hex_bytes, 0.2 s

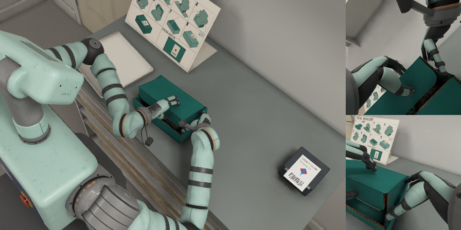R 113 1029 616, -44 81 39, 66 -1 75, 63, tips 14 -13 103, 13 89 103, 5 37 62. L 36 987 638, 48 78 41, -58 63 -51, 44, tips 12 -11 104, 18 -68 105, 4 -68 105. Base. Camera 1110, 3 85 53, 100 -4 0

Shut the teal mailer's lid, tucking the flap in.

80080080080080080067A7F180E8008008008008008008007FD8248088327FD7F2804800800800800800800800800800800800800
